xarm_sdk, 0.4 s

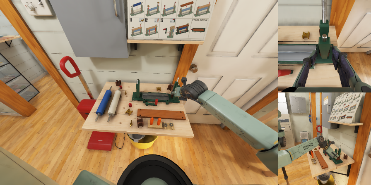R 764 -44 86, 65 19 -73, 28 -96 0, 45. Base. Head 21 43. Camera 233 30 540, 68 26 -69, 36 -93 0
arm.set_servo_cartesian([764.2, -43.7, 86.3, 179.7, -42.8, 16.6])
arm.set_gripper_position(322)
base.move(0.0, 0.0, 0.0)
head.move(21.1, 43.4)

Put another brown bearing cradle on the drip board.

arm.set_servo_cartesian([713.3, -25.8, 105.6, 172.4, -49.2, 2.2])
base.move(0.1, -0.1, 0.0)
head.move(21.0, 43.3)
